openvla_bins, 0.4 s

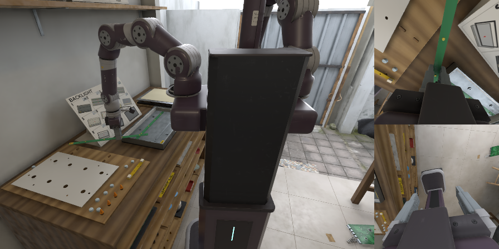R 298 -151 1003, 1 87 49, 100 2 -6, 94. L -357 61 1024, 1 87 49, -22 -48 85, 17. Base. Camera 637, -1 -87 -50

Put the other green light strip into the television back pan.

128 128 128 128 128 128 255 178 102 173 127 77 99 0 128 128 128
